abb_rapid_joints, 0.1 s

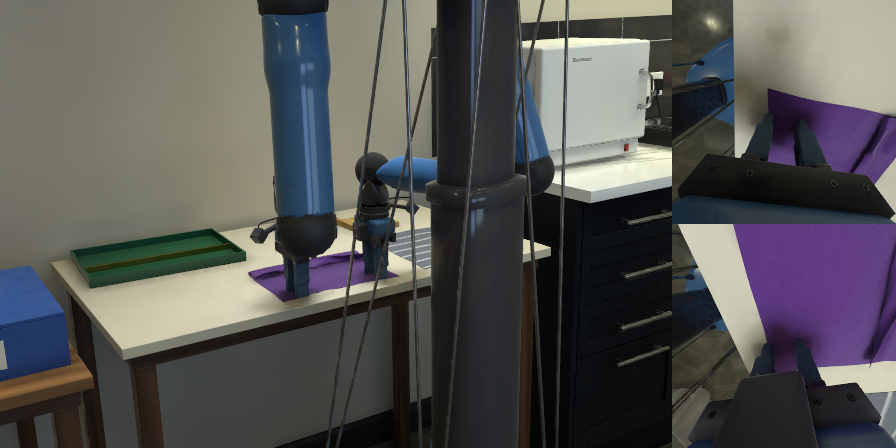R joints -32 -25 120 0 -96 -46, 250 -111 13, 0 0 -100, 98 -21 0, 32. L joints -34 -17 115 0 -98 -68, 287 77 13, 1 0 -100, 98 -21 1, 32. Torso joints 723. Base. Camera -956 1025 568, 74 -63 -26, -66 -75 -4
T_ROB_R: MoveAbsJ [-31.7,-24.8,120.5,-0.2,-95.9,-46.2], vmax, fine, tool0;
T_ROB_R: g_MoveTo 31.6;
T_ROB_L: MoveAbsJ [-33.9,-17.0,115.0,-0.1,-97.7,-68.0], vmax, fine, tool0;
T_ROB_L: g_MoveTo 31.8;
Set_torso [722.6];
Set_base [0.0,0.0,0.0];

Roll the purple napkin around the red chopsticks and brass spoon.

T_ROB_R: MoveAbsJ [-31.1,-24.5,119.8,-0.2,-95.6,-46.5], vmax, fine, tool0;
T_ROB_R: g_MoveTo 21.7;
T_ROB_L: MoveAbsJ [-33.5,-16.6,114.2,-0.1,-97.6,-68.3], vmax, fine, tool0;
T_ROB_L: g_MoveTo 24.8;
Set_base [-0.1,0.0,0.0];
